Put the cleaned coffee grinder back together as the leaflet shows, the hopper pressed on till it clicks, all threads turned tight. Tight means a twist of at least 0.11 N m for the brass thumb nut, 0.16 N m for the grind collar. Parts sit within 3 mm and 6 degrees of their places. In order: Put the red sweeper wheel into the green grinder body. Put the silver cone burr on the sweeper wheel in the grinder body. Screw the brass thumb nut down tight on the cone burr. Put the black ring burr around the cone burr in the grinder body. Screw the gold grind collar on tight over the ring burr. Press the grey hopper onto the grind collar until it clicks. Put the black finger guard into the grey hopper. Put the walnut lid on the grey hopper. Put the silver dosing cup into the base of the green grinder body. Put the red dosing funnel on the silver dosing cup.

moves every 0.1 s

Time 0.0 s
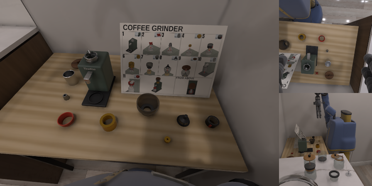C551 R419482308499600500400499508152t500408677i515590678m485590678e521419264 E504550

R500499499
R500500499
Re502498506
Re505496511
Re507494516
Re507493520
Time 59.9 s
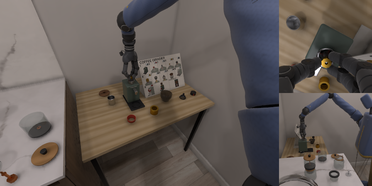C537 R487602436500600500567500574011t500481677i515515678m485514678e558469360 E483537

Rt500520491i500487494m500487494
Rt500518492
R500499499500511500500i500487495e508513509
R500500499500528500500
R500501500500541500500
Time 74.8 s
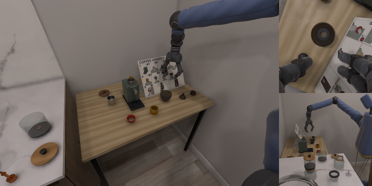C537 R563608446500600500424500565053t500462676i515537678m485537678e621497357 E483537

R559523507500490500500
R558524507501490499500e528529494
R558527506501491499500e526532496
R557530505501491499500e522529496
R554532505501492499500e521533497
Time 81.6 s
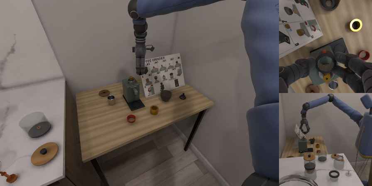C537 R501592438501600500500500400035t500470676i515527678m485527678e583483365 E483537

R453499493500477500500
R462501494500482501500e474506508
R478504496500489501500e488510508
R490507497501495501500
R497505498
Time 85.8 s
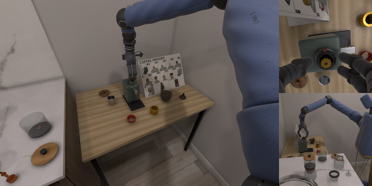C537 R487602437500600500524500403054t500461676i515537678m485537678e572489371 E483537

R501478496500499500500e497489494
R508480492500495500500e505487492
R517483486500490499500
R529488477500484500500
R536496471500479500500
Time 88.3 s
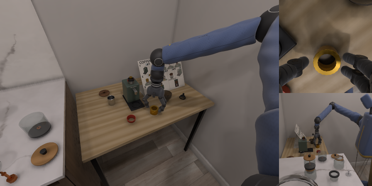C537 R526647402500600499595500468068t500454676i515545678m485544678e618515367 E483537

R499510498
hold
hold
hold
Rt500504500i500496500m500496500
Rt500505500i500495500m500495500
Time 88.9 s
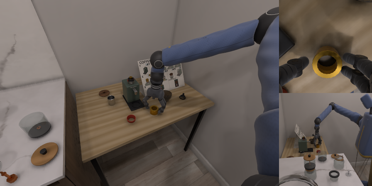C537 R526648402500600500595500468067t500454676i515544678m485544678e618517367 E483537

Rt500505500m500495500
Rt500505500i500495500m500495500
Rt500505500i500495500m500495500
Rt500505500i500495500m500495500
Rt500505500i500500501m500495500
Rt500505499i500497499m500496499
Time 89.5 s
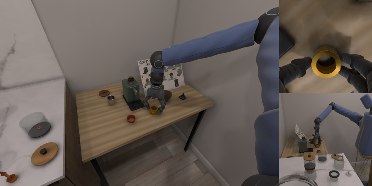C537 R526648402500600500595500468053t500462677i515539678m485537679e618517367 E483537

Rt500510497i500492498m500492498
Rt500515496i500487497m500488497
Ri500489498
Rt500515497i500488498m500488498
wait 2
R499491500500499500500
R498481500500498500500
R494470503501496500500e497485496
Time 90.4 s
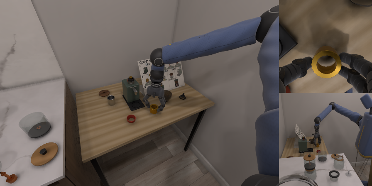C537 R526644402500600500595500470051t500463676i515537678m485536678e618515366 E483537

R489462506501493500500e493479496
R485453509500489500500e489475496
R482447512500486499500e484473497
R479445514500484499500e480471497
R478446515500483500500e478471497
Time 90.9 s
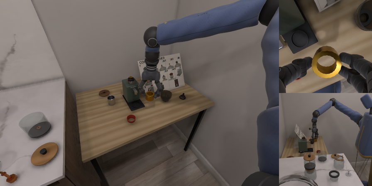C537 R517618409500600500600500493051t500463676i515537678m485536678e611500364 E483537

R477447517500482500500e476472497
R476449518500481500500e472473498
R474453519500479500500
R472455521500478500500
R471460524500477499500
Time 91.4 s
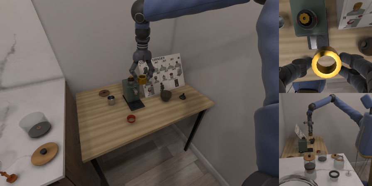C537 R502591422500600499594500535051t500463676i515537678m485536678e592483363 E483537

R469467526501475499500
R467478529501474500500
R467489529501474500500e453493507
R473503525501478500500e460500508
R480512518501484500500e472507509
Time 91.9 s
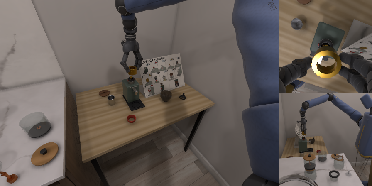C537 R489587435501600500573500569051t500463676i515537678m485536678e573479365 E483537

R490516510501491500500e486511509
R497513503e496510507
R500506499e500507504
Re500504502
R498498498500500501500
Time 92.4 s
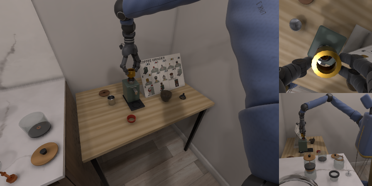C537 R487592437500600500569500572051t500463676i515537678m485536678e570482367 E483537

hold
hold
R499503497
R499507495
R499511496
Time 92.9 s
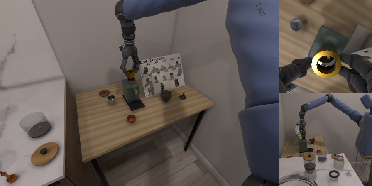C537 R487595436500600500569500572051t500463676i515537678m485536678e570483368 E483537

R499511497
R499510498
R499507498
hold
R500499499
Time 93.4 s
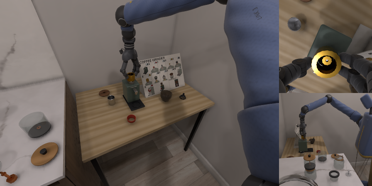C537 R487600436500600500569500572051t500463677i515537678m485536678e571486369 E483537

R499498499
hold
hold
hold
R500498499
R501499499
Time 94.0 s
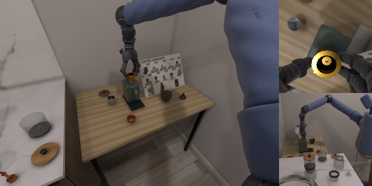C537 R487600436500600500569500572051t500464677i515537678m485536678e571486369 E483537

R500504499
R500508498
R499509498
R499507499
hold
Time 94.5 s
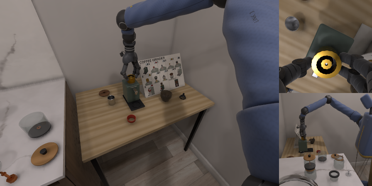C537 R487604436500600500569500572051t500463676i515537678m485536678e571488371 E483537

hold
hold
hold
R499500499500517500500
R499500499500536500500
R499500499500546500500e503515508
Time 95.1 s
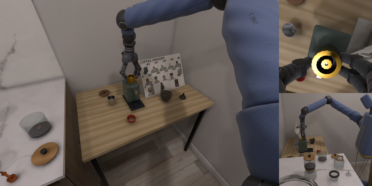C537 R487604436500600500585500553051t500464677i515537678m485536678e572490372 E483537

R499500499500550500500
R499499498500551500500
R500500498500550500500
R500500498500550500500
R500499498499550500500e501514506
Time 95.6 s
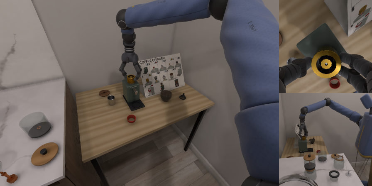C537 R487604436500600501594500465051t500463677i515537678m485536678e575498375 E483537

R500500498499550500500
R499500498500550500500
R499499498500549500500
R499499498499549500500e500512505
R499499497499549500500
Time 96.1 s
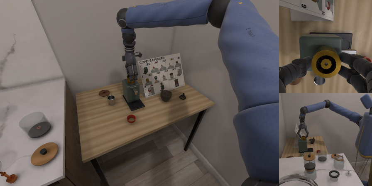C537 R487604437499600500529500404051t500463677i515536678m485536678e577504377 E483537

R499500497500548499500
R499500498500546499500e497504502
R499499498499545500500e496498500
R499499497499547500500
R499500498500548500500e500510504
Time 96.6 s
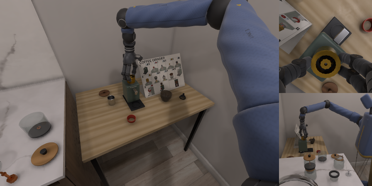C537 R487605437500600500438500421051t500462677i515536678m485535678e577506378 E483537

R499500498500547500500e498499500
R499499497500545500500e497497499
R499499497499544500500
R499500498499544501500e501511504
R499500498500544501500e500499500
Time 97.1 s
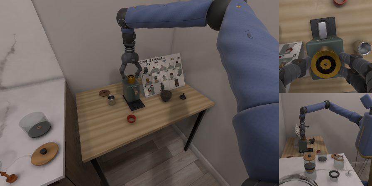C537 R487604437500600500401500484051t500462677i515536678m485535678e577506378 E483537

R498499497500545500500e499497499
R498499497500547500500
R498500498500548500500e500506502
R498500498500546501500e496490497
R498500498500540500500t500511497i500493498m500493498e494479492
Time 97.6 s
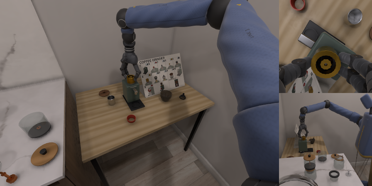C537 R487605436500600500424500565051t500462677i515536678m485535678e576503377 E483537

R498500498500525500500t500503500i500498500m500498500e493483494
R498500498500510501500t500499500i500501500m500501500e496491497
R499500498500503501500t500498500i500502500m500502500
R499500498t500497500i500503500m500503500
Rt500496500i500504500m500505500
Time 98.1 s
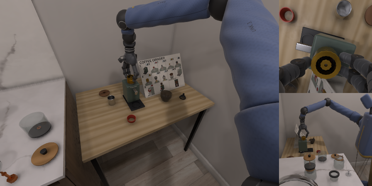C537 R487605436500600500441500581056t500460677i515538678m485538678e575498375 E483537

Rt500494500i500506500m500507500
Rt500496500m500505500
Rt500498500i500503500
hold
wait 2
R500499498
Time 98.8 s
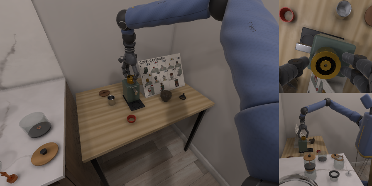C537 R487605436500600500441500581066t500455677i515543678m485543678e575498375 E483537

hold
hold
R499498499500497500500e496498500
R500496499500482500500e493489496
R500494498500466500500e492485494
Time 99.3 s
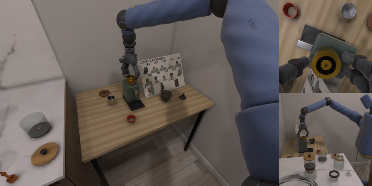C537 R487605436500600500427500569066t500455677i515543678m485544678e574495374 E483537

R500495497500456500500e493487494
R500497498500451500500e492488495
R500498500500449500500
R499499500501449500500
R499499499501449500500e490487494
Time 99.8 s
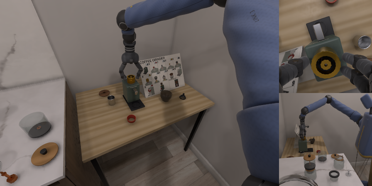C537 R487604436500600500401500484066t500455677i515543678m485544678e571487370 E483537

R499498499500449500500
R499498499500448500500e488486493
R499499499500448500500
R500499498500448500500e487486492
R499498499501448500500
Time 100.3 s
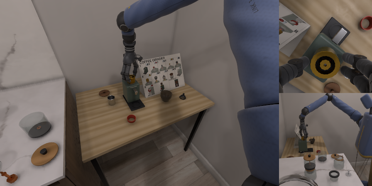C537 R487604436500600500457500410066t500455677i515543678m485544678e565478365 E483537

R499498499501448500500
R499498499500449500500e485487492
R499499498500450500500
R499498498500451500500e490493495
R499499498500451501500e496500500
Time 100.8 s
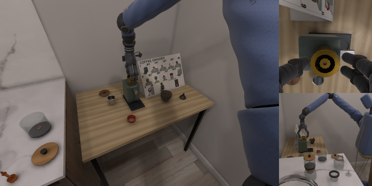C537 R487604437501600500547500412066t500455677i515543678m485544678e558471361 E483537

R499499499500451501500e499503502
R499498499500451500500e499504503
R499498498500452500500t500505500i500495500m500495500e499504503
R499498498500452500500e499503503
R499499498501458500500t500505500i500495500m500495500e500503502
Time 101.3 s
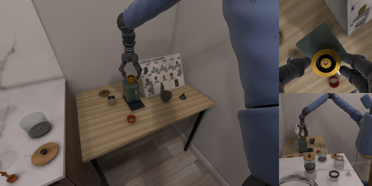C537 R487604436500600500598500482059t500459677i515540678m485540678e558471360 E483537

R499499498501476500500t500506500i500495500m500494500
R500498499500492500500t500506500i500495500m500494500
Rt500501500i500501500m500494500
R499498499t500502499i500499499m500499499
Rt500508498i500495499m500495499
Rt500514496i500490498m500491497
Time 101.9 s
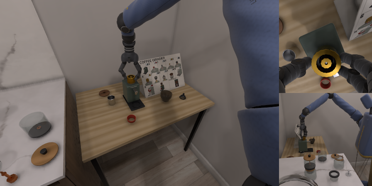C537 R487604436500600500600500496052t500462677i515538678m485536678e558470360 E483537

R499499499500505500500t500517496i500487498m500488497e506510507
R499499499500521500500m500488497e519526518
R500500499500537500500
R501500500500546500500
R500499499500550500500
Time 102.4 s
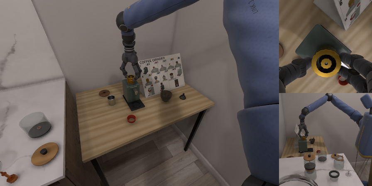C537 R487604436500600500582500443051t500463677i515537678m485535678e565479366 E483537

R500499499500552500500i500489498
R501499499500552500500
R501500499500551500500e507519510
R501499498500551500500
R501499498500552500500
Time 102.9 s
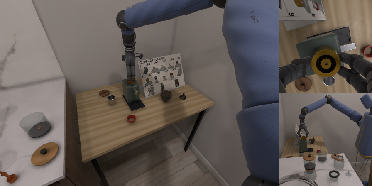C537 R487604437500600500501500400051t500462677i515536678m485535678e571488371 E483537

R501499498500552500500e505518509
R501499498500551499500
R501499497499550499500
R501499497499549500500e504516507
R501499496500549500500
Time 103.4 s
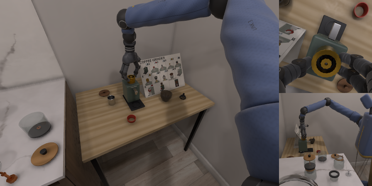C538 R487604437500600500420500440051t500463677i515536678m485535678e575496374 E483537

R501499496500549499500
R500499496500549500500e502514506
R500499496500549500500e502512505
R500499495500549500500e501514506
R499499496499549500500e500515506
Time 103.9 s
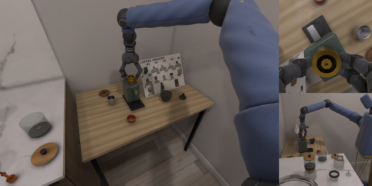C538 R488605436500600501404500526051t500463677i515537678m485535678e577502376 E483537

R498499496499548500500e498508504
R498499496500546500500e493491498
R498499496500540499500t500511497i500492498m500492498e489478493
R498499496500525500500t500503500i500497500m500498500e490481493
R498499497500510500500t500499500i500501500m500501500e493490496
